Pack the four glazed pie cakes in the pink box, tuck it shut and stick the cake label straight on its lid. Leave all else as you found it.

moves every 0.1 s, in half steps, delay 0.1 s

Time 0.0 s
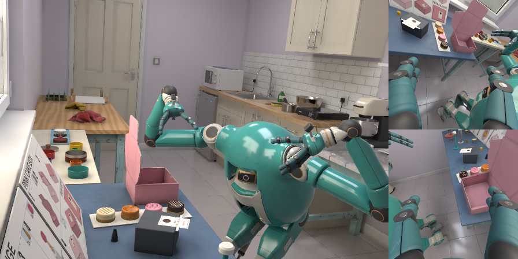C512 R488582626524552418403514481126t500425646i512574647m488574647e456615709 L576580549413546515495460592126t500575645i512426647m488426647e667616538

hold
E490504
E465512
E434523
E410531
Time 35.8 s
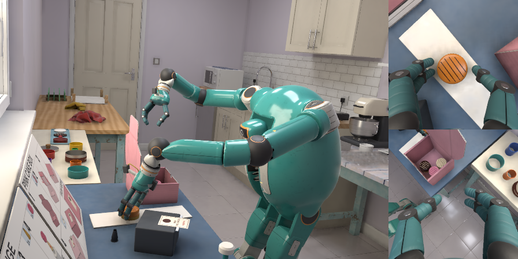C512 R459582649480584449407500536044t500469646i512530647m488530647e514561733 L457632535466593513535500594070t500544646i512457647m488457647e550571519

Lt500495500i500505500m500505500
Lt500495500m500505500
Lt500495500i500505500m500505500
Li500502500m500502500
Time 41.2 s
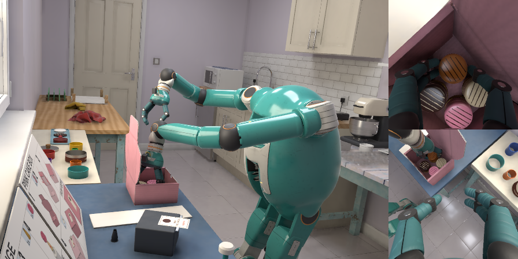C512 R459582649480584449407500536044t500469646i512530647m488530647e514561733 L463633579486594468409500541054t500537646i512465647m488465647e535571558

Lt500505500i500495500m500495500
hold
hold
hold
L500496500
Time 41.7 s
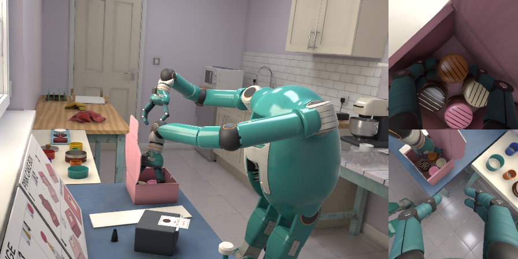C512 R459582649480584449407500536044t500469646i512530647m488530647e514561733 L463633579486594468409500541065t500542646i512460647m488459647e535571558

L500470500e497494495
L500438500
L505414497499506502500
L510408492498514501500
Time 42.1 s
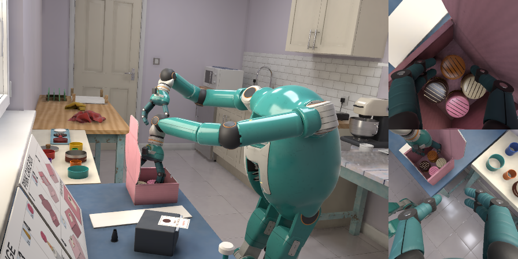C512 R459582649480584449407500536044t500469646i512530647m488530647e514561733 L463623579485594468409500542065t500542646i512460647m488459647e534569556

L521424483498522501500
L528446479498530501500
L531464475497536503500
L531472475497536503500
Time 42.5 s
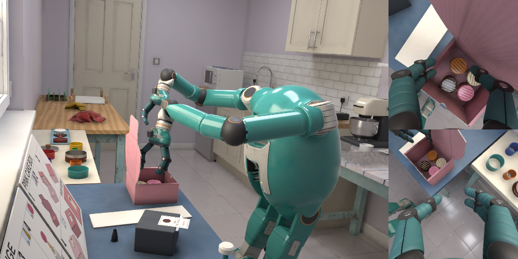C512 R459582649480584449407500536044t500469646i512530647m488530647e514561733 L468608575477593470419499559066t500542646i512460647m488459647e536563544

L531476475497536503500
L531476475495536503500
L531478475495534503500e530500444
L530480475497534503500
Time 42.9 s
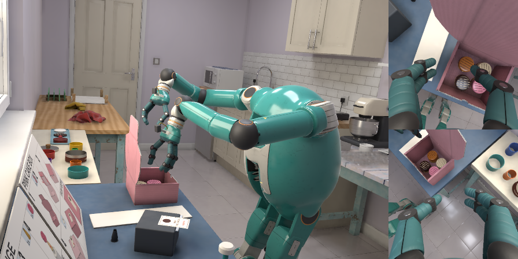C512 R459582649480584449407500536044t500469646i512530647m488530647e514561733 L475603570466591475438499578066t500542646i512460647m488459647e541562529

L528480474497536503500
L526478474497536503500
L519478474498536501500
L513480474499536502500
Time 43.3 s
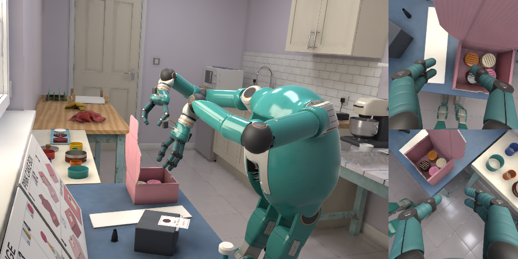C512 R459582649480584449407500536044t500469646i512530647m488530647e514561733 L480598564458589483461499592066t500542646i512460647m488459647e549561517

L509480473499536502500
L505482472499536502500
L499482473501536504500
L495482472501534504500
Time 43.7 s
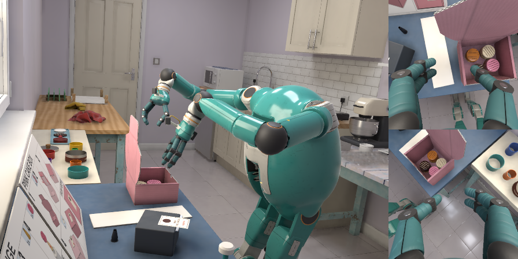C512 R459582649480584449407500536044t500469646i512530647m488530647e514561733 L482594559453588495488499599066t500542646i512459647m488459647e557558508

L493482471501534502500
L493482471501536502500
L493482471499536502500
L493482473499536502500
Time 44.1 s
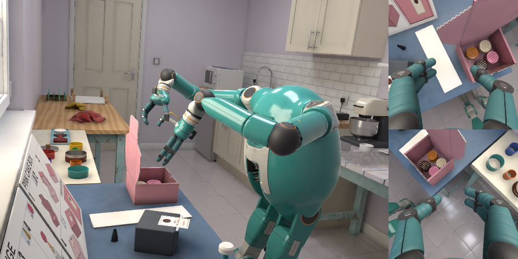C512 R459582649480584449407500536044t500469646i512530647m488530647e514561733 L481591554451587507511498599066t500542646i512459647m488459647e564556502

L491482473501536502500
R499500498500498500500 L491482471501536504500
R489500487500492500500 L491482473501536504500
R478502473500484500500 L490484475501536502500
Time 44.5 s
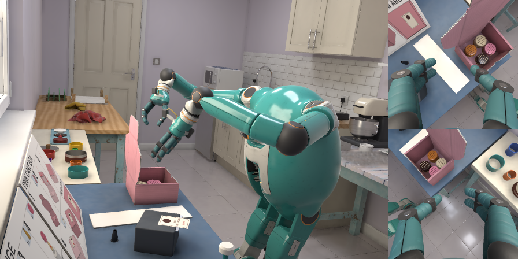C512 R459582649481584449406500535044t500469646i512530647m488530647e514561733 L479586548453586522540499592066t500542646i512459647m488459647e568555499

R466502458502476501500 L485486477499536502500
R458502447502470501500 L482488483499538502500
R455502443502466501500 L478490488499538502500
R453502442502466501500 L475492493499536502500
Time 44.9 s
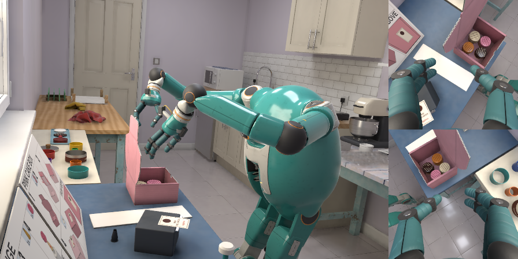C512 R451583639492584447401500516044t500469646i512530647m488530647e505563722 L476583544460585535564499577066t500542646i512459647m488459647e568555499

R453502442502466501500 L468494498500536500500
R455502443500468500500 L462498504500536500500
R457502445500470500500 L460502510499536502500
R461502450501472502500 L460502510498534501500
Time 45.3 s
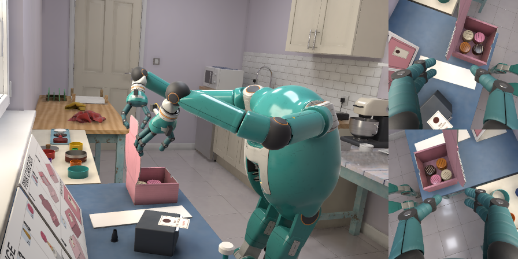C512 R442583627506584447400501490044t500469646i512530647m488530647e496560701 L468582544470584545582499557066t500542646i512459647m488459647e559554506

R472500464501480502500 L466500510498528499500
R481500476501488502500 L477500508500520500500
R490500489499494502500 L488500505
R499500498500498500500
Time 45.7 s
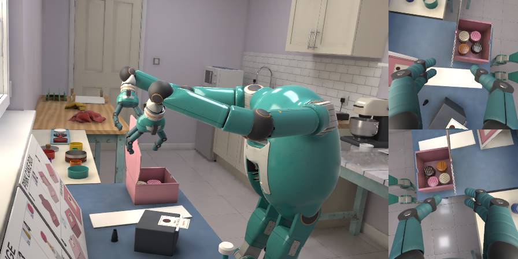C512 R436583620512585449403500477044t500469646i512530647m488530647e493554684 L462582546479584550592499540066t500542646i512459647m488459647e548551517

L501500498
hold
R500504500t500505500i500496500m500496500 L500504500t500496499i500504500m500504500
R501516496t500508500i500493500m500493500 L498512508t500488499i500512500m500512500
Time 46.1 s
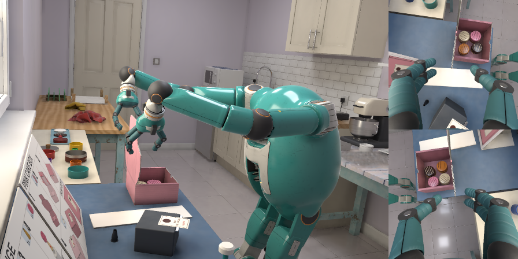C512 R437583620513585449403500476044t500469646i512530647m488530647e492554683 L462582546478584549591500541065t500542646i512460647m488459647e548551518

R505530491t500505499i500496500m500496500 L496524514500502500500i500512500m500512500
R507538483t500503500i500498500m500498500 L493534519t500488500i500512500m500512500
R505536481t500505500i500495500m500495500 L490536520t500489500i500512500m500512500
R505532481 L490532520t500498500i500501500m500501500
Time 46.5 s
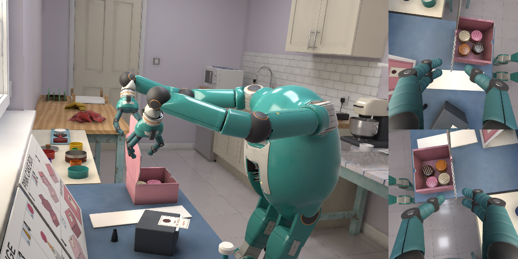C512 R438590617513585449403500476032t500476645i512524646m488525646e493558683 L461588549479584549592500540039t500529645i512473647m488472647e547553519

R505528483i500495500m500495500 L493528517t500495499i500505499m500505499
R503518488t500507498i500495499m500495499 L495516509t500497500i500504500m500504500
Rt500501500i500499500m500499500 Lt500496500i500505500
Rt500499500 L500500500t500499500i500501500m500501500
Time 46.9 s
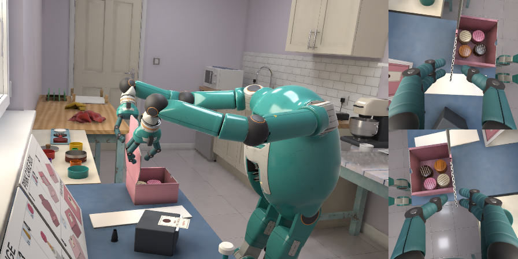C512 R438595614513585449403500476019t500482645i512518646m488518646e493561682 L460592552479584549592500540027t500523645i512479647m488478646e546556520

Lt500494498i500505498m500505498
Rt500503500i500497500m500497500 Lt500497500i500504500m500504500
Ri500496500m500496500 Lt500497501
Rt500504500i500495500m500495500 Lt500498501i500503501m500503501
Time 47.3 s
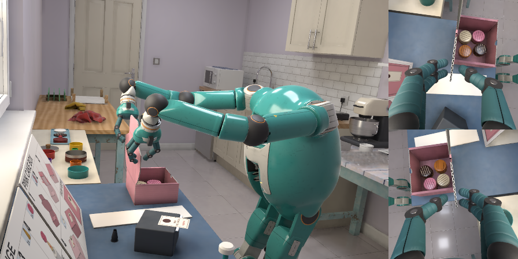C512 R438595614513585449403500476018t500482645i512518646m488518646e493561682 L460592552479584549592500540019t500519644i512483646m488482646e546556520

Rt500504500i500496500m500496500 Lt500497500i500504500m500504500
Rt500504500i500495500m500495500 Lt500496500i500505500m500505500
Rt500504500i500495500m500495500 Lt500496500i500505500m500505500
Rt500504500i500495500m500495500 Lt500496500i500505500m500505500
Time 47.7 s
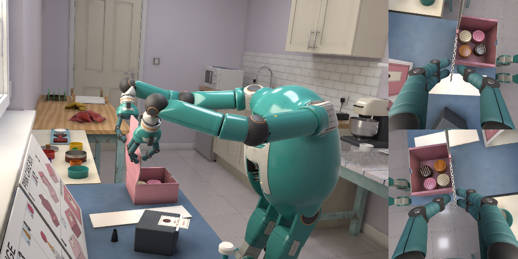C512 R438595614513585449403500476008t500487645i512512646m488513647e493561682 L460592552479584549592500540011t500515645i512487647m488487646e546556520

Rt500504500i500495500m500495500 Lt500496500i500505500m500505500
Rt500504500i500495500m500495500 Lt500496500i500505500m500505500
Rt500504500i500495500m500500499 Lt500496500i500505500m500505500
Rt500505498i500496498m500495498 Lt500496500i500504500m500501500
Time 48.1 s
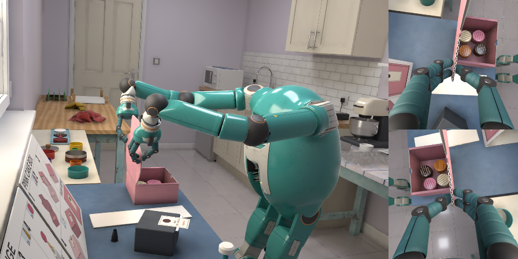C512 R438595614513585449403500476000t500491646i512507647m488509647e493561682 L460592552479584549592500540001t500511645i512493647m488492647e546556520

Rt500511494i500492495m500490495 Lt500495498i500504498m500504498
Rt500516491i500488493m500486494 Lt500489494i500508495m500509495
Rt500515492 Lt500484491i500512493m500514493
R500498500500502500500 L500500500500498500500t500485492i500511494m500513494
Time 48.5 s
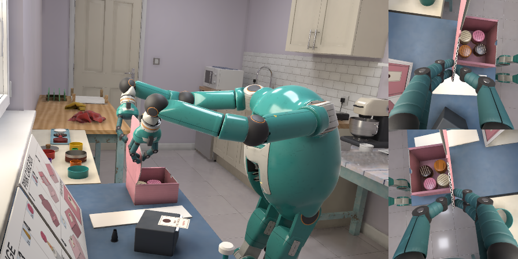C512 R438595614513585449403500476000t500492645i512506646m488508646e493561682 L460592552479584549592500540000t500509645i512495646m488493646e546556520

R506498502501512498500 L506498502500488500500i500511495
R510500503501522496500 L510498503501478498500
R514500504502530494500 L513500506503470495500m500513494
R515500504502534494500 L512500507503466495500
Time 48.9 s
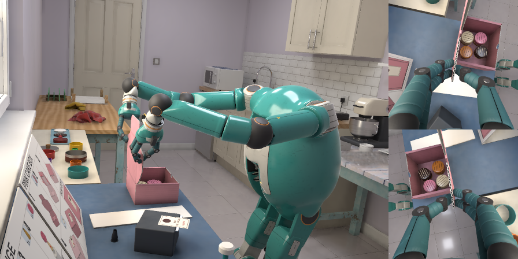C512 R439595614509585448401501484000t500492645i512506646m488508646e494563685 L461592552475585547588499547000t500509644i512495646m488493646e548557517

R518500503502536494500e508512541 L514500510503464495500
R516498500500536494500 L514498510504464493500
R517500498500538492500 L513498512504464493500
R518500496500538492500i500490495m500485493 L511498513505464495500
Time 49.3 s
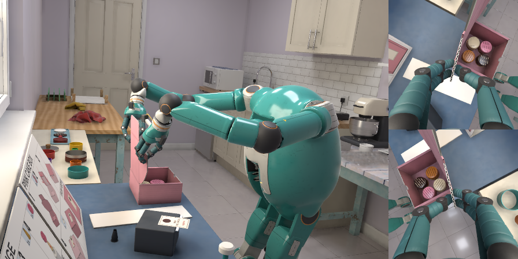C512 R443594615498585448401506514000t500493644i512506646m488509647e495566694 L464592554467585541570493571000t500509644i512496646m488492646e554558512

R520500495498536493500 L512500518507462496500
R519500493498536493500 L512500518507462496500
R519500493498536491500 L509500519507464496500
R517502490496538491500 L507500520507464496500
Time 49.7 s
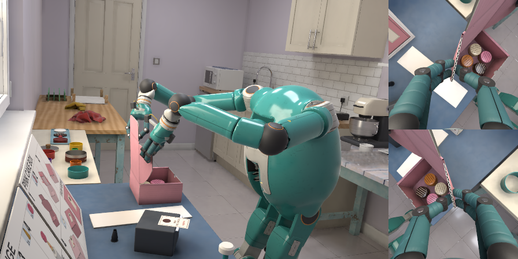C512 R446594614488586450409511541000t500493644i512506646m488509646e497568699 L467592556459585533547488587000t500508644i512495646m488492646e557559508

R515502490496538493500 L505500522507464496500
R515502490496536493500 L505500522507464496500
R514502487496536493500 L503500521509464496500
R514504485496538493500 L503502521509464498500
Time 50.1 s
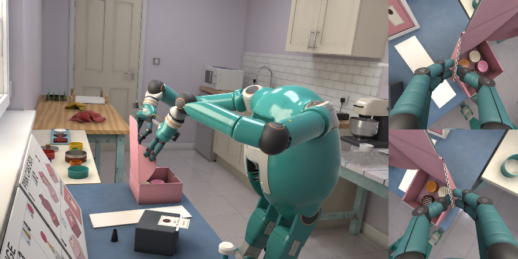C512 R449594613479585452424517563000t500492645i512506646m488509646e498569701 L468592560454585526522483596000t500509644i512495646m488493646e558558507

R514504485495538495500 L502502523509464498500
R512504485493536494500 L500502523509464498500
R510504478492536492500 L497502528511466499500
R513506474489532493500 L496504530512470501500
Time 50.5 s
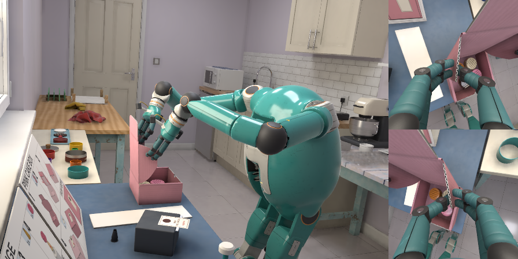C512 R452594610470584456445522580000t500492645i512505645m488508646e498571700 L469592564449584518495477597000t500509645i512495646m488493646e557558509

R522512481484514504500e511522513 L506510531509486513500
R531520494481496518500t500516492i500489496m500487495 L521520528504502524500e527540482
R538530506484492523500 L533528523497510528500e537548477
R541536509487492524500m500490496 L537536522495510526500t500484492m500510496e539546479
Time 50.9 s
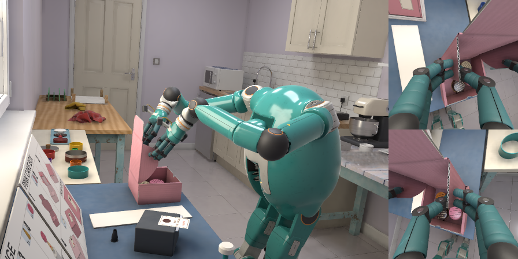C512 R458596607461577449450528582000t500491645i512508646m488506645e500575702 L471594569438577517490471595000t500510645i512493646m488494645e558563508

R539544510490494520500 L536544520496506522500
R537550510494496515500 L535550518496504515500
R530552512495498511500 L532554513495504511500
R522544512496498507500 L526548505498504508500
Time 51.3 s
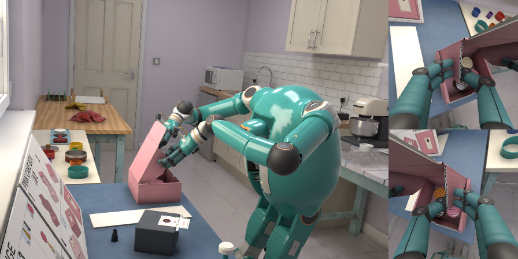C512 R466604611451567444445526579000t500491645i512508646m488507646e508584712 L480602571427567515496474596000t500509645i512492646m488494646e567572504

R512526507499498504500 L514530502499502504500
R506512502 L504516501m500512495
hold
R499504498
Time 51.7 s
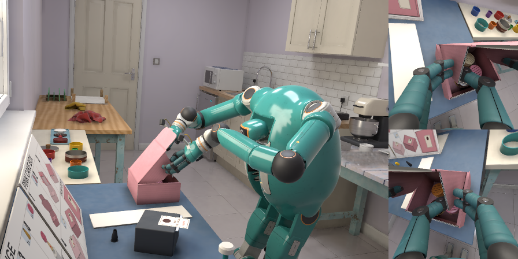C512 R468608612449564443444525579000t500491645i512507646m488507646e512589716 L483606572425564515497475597000t500510645i512494645m488493646e570577503

Rt500513493i500491497m500491496
Rt500504498i500497499m500497499
R500502500t500499500i500501500m500501500
Rt500498500i500502500m500502500
Rt500497500i500503500m500503500
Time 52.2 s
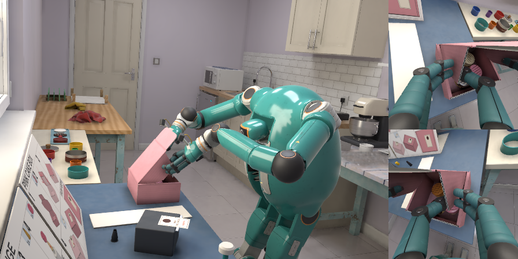C512 R468608612449565443443525579002t500490646i512508646m488509647e512589716 L483606572425564515497475597000t500510645i512494645m488493646e571577503

Rt500496500i500504500m500504500 Li500511496m500513494
R503500503502498501500t500489500i500513500m500513500
R525494515506494502500t500482500i500520500m500519499
R544484528510490501500t500481500i500523500m500524499e501470529
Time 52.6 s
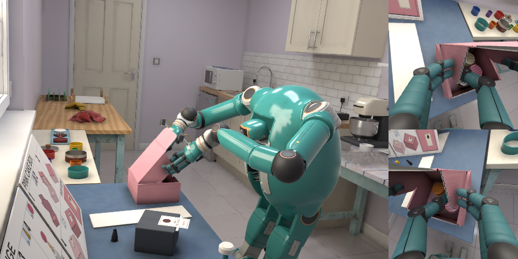C512 R470608613450565443442524578019t500482646i512517646m488517647e512589717 L483606572425564515498475597000t500510645i512494645m488493646e571577503

R533476538519484499500i500514501m500515500
R512470540527480499500i500506500m500506500
R494468540530478498500
R486468538530478498500t500499500
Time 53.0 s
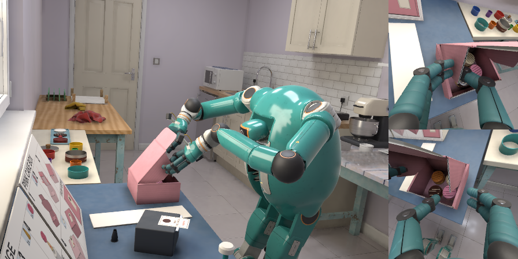C512 R476603621457574448433512573051t500466646i512534647m488535646e511579723 L482606572425564515498475597000t500510645i512494645m488493646e570577503

R481466532530478498500 Lt500483491i500510497
R479464525530476498500
R474464514528476497500
R470462502528476497500
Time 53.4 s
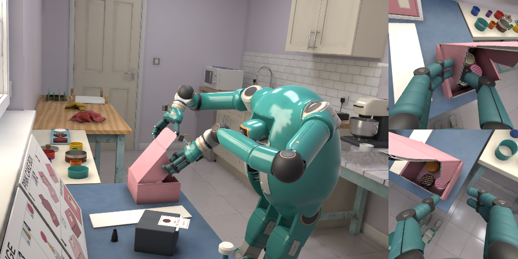C512 R472595628466585459421499562052t500465646i512534646m488534646e507566723 L483606572425564515498475597000t500510645i512494646m488493646e570577503

R468458489526474497500
R464454478526474497500
R462454471526474497500
R463454467523472498500
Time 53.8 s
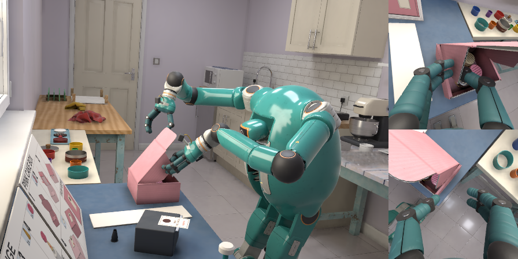C512 R465586625476592470411491545052t500465646i512534646m488534646e500558712 L483606572425564515498475597000t500510645i512494646m488493646e570577503

R466456464521472497500
R469460461521472497500
R479468453521470499500
R490478446519468499500
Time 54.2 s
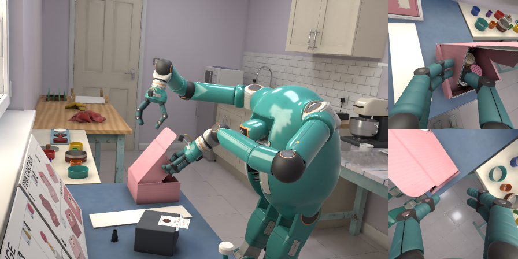C512 R458577617484597481403488523052t500465646i512534646m488534646e494549694 L483606572425564515497475597000t500510645i512494646m488493646e570577503

R502490436517468498500
R513500429515468498500
R520504427513466497500
R522506425511466497500
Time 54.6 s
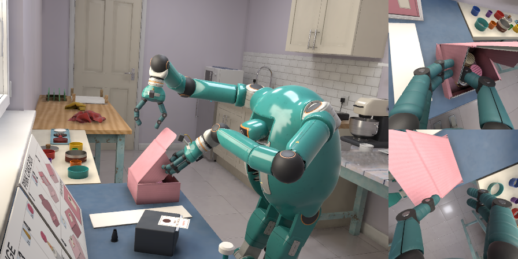C512 R459575603489599490401489497052t500465646i512534646m488534646e492544676 L483606572425564515498475597000t500510645i512494646m488493646e570577503

R523508423511466497500
R523508428511468497500
R527512451509478498500 Li500509497
R527516476504488499500
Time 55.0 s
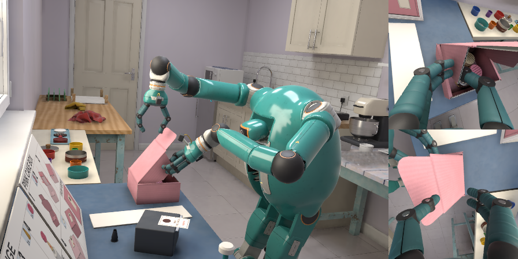C512 R465577588494600497404493472052t500465646i512534646m488534646e495541657 L483606572425564515498475597000t500510645i512494646m488493646e570577503

R516512494500494500500
hold
hold
hold
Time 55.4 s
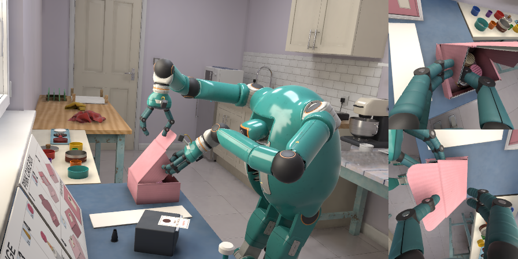C512 R468579586494600497405493468052t500465646i512534646m488534646e496542654 L482606572425564515498475597000t500510645i512494646m488493646e570577503

Lt500491496i500504499m500507497
L500504500t500499500i500501500m500501500
Lt500501500i500499500m500498500
Lt500502500i500497500m500497500
Lt500503499i500496500m500496500
L504500501t500508499i500490500m500490500
L525494509497504497500t500509500i500487500m500489500
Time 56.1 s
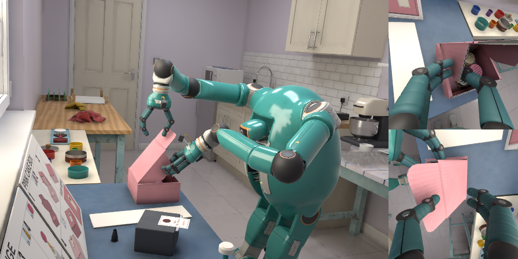C512 R467579586494600497405493468052t500465646i512534646m488534646e496542655 L483607572425565515498475597005t500513646i512491646m488490647e570577503

L545492518497506497500i500490500
L547496527502512499500
L537506531510518501500
L517516529518520503500
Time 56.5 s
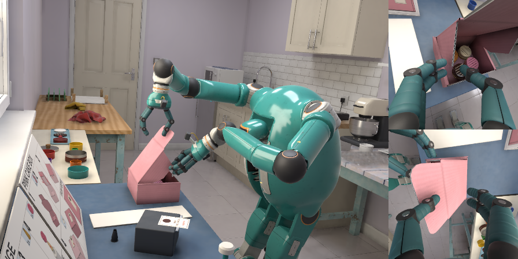C512 R467579586494600497405493468052t500466646i512534646m488534646e496542655 L490606575427566519502475597024t500521645i512480646m488480647e572576501

L499522527521520506500
L489524520521516506500
Rt500499499 L486526513517512505500
L488524505
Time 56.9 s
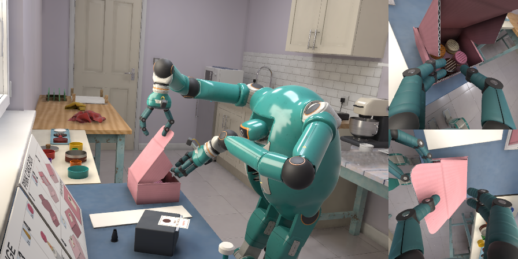C512 R467579586494600497405493468052t500466646i512534646m488534646e496542655 L491610582429560537516462591025t500522646i512479646m488479647e578580500

R504504501e498492506 L489522501
R520512511501498498500t500499500e494490523 L488522499
R536524522501498496500e490502537 L488520497
R539536523503498495500t500498501 L494514498
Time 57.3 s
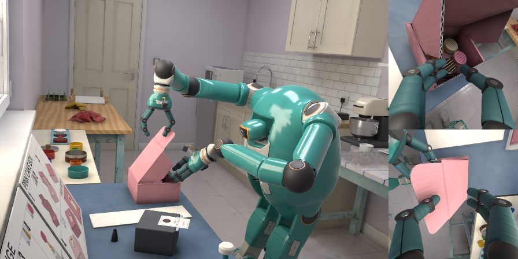C512 R469580587494600497406494468051t500466645i512534646m488534646e496541657 L489614582429557542519459589025t500522646i512479646m488480647e579583501

R533548517504500493500 Lm500497501
R522558510502500492500t500496501 Li500500501m500495501
R509564506502500492500t500494501 L498512499502500499500
R496558501502500492500t500493501 Lm500493502
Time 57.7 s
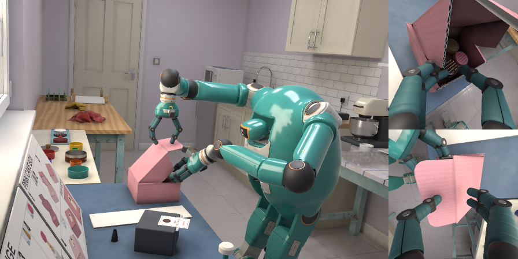C512 R477589590499600499406498467048t500469645i512534646m488534646e494546662 L488615582429557541519460589023t500522646i512479646m488483646e578583501

R486550496503500495500t500494501 L498510499
R479540492504500493500 Lm500492502
R479534492503500490500t500499500 L500508500m500491502
R487526494t500507499i500496500m500496500 L509496496
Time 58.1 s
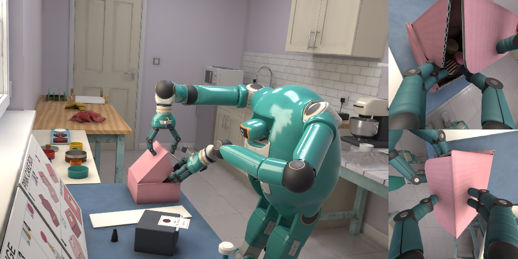C512 R475598590504600501406504467057t500462645i512535646m488535646e495551659 L488615582429557541520459589024t500522646i512478647m488483646e578583501

Rt500509499i500495500 L522484489i500501499m500491502
L539472471i500502499m500492502e538468467
L553466458m500498500
L550474460m500503499
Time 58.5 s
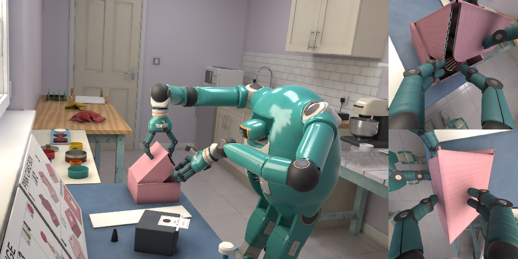C512 R473601590506600501406506467055t500463645i512535646m488535646e495552658 L493612579430557542519459589028t500522646i512479647m488474648e582580498

Rm500496500 L539484469m500505499
Ri500495500 L521492483
hold
hold
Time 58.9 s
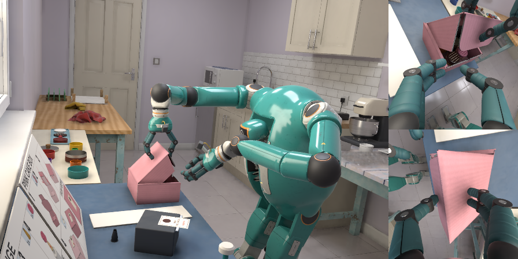C512 R473601590506600501406506467054t500463645i512535646m488535646e495552658 L501608573429557542519459589026t500522646i512479646m488478647e592574492

hold
hold
R506512502498500506500
R511520505496500515500
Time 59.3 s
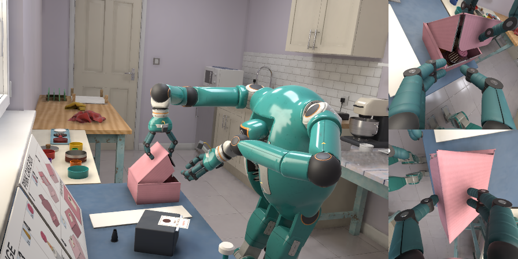C512 R473601590506600501406506467054t500463645i512534646m488534646e495552658 L501608573429557542519459589026t500522646i512479646m488479647e592574492

R517528507492500523500
R517532507491500527500
R517534507490500528500e495514540
R517536507490500528500e497512534
